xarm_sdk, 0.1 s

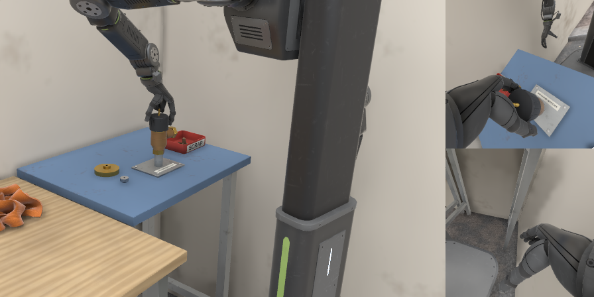R 107 -243 635, -7 36 -93, 98 -15 -13, 81, tips 13 -10 103, 18 89 104, 3 90 105, -11 90 102, -24 88 86. L 434 81 976, 1 28 -96, 5 96 28, 67, tips 12 1 104, 20 -79 105, 5 -79 105, -8 -34 55, -18 -33 50. Base. Camera -701 929 1402, 67 -66 -34, -69 -72 6
right.set_servo_cartesian([106.7, -242.5, 634.5, -171.8, -20.2, 78.6])
right.set_gripper_position(850)
right.move_thumb(12.6, -10.4, 103.3)
right.move_index(17.7, 89.0, 104.3)
right.move_middle(3.3, 89.6, 105.3)
right.move_ring(-10.5, 89.9, 102.2)
right.move_little(-23.6, 87.9, 85.7)
left.set_servo_cartesian([434.0, 80.8, 976.2, 163.9, -0.1, 177.2])
left.set_gripper_position(710)
left.move_thumb(12.4, 0.9, 104.5)
left.move_index(20.2, -79.1, 104.8)
left.move_middle(5.4, -79.0, 105.0)
left.move_ring(-8.5, -33.8, 55.3)
left.move_little(-18.1, -32.8, 49.7)
base.move(0.0, 0.0, 0.0)

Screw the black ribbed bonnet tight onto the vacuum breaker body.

right.set_servo_cartesian([106.5, -242.6, 634.6, -171.9, -20.2, 78.6])
left.set_servo_cartesian([433.1, 79.7, 977.1, 164.9, 0.0, 217.2])
left.move_thumb(12.2, 0.3, 104.5)
left.move_index(20.2, -79.3, 104.8)
left.move_middle(5.3, -79.5, 105.0)
left.move_ring(-8.5, -33.4, 55.5)
left.move_little(-17.6, -33.0, 49.5)
base.move(-0.1, 0.0, 0.0)
